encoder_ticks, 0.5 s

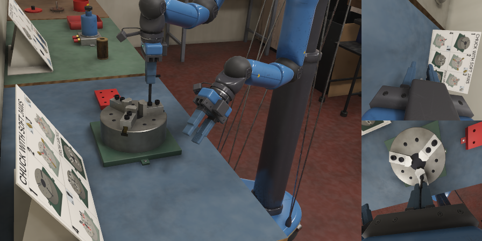R joints -41 48 60 0 -108 -136, 537 185 219, 0 0 -100, -5 -100 0, 7. L joints 30 -9 119 0 -60 69, 480 449 166, 66 39 -64, 70 -1 72, 30. Torso joints 783. Base. Camera 791 1251 685, -28 -83 -49, -96 29 6
1578,2590,2734,2046,822,501,7,2393,1948,3404,2049,1363,2832,30,783,0,0,2048

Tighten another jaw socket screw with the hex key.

1578,2589,2727,2046,830,503,0,2393,1948,3404,2049,1363,2832,30,783,0,0,2048
